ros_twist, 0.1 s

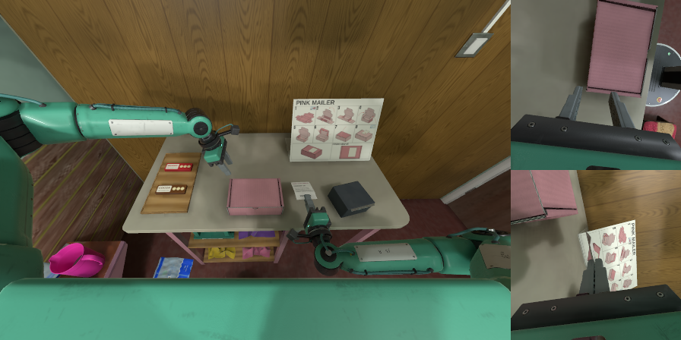R 453 -191 960, 99 5 -11, 11 0 99, 0. L 559 103 1015, 0 -31 -95, -100 2 -1, 44. Base. Head 0 50. Camera 132 -1 1507, 64 0 -77, 0 -100 0

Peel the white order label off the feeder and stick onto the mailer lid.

right_twist: {linear: {x: 0.025, y: 0.237, z: 0.001}, angular: {x: 0.00, y: 0.00, z: 0.00}}
right_gripper: {position: 0.000}
left_twist: {linear: {x: 0.000, y: 0.000, z: 0.000}, angular: {x: 0.00, y: 0.00, z: 0.00}}
left_gripper: {position: 0.044}
cmd_vel: {linear: {x: 0.000, y: 0.000}, angular: {z: 0.00}}
head: {pan: 0.00, tilt: 0.00}
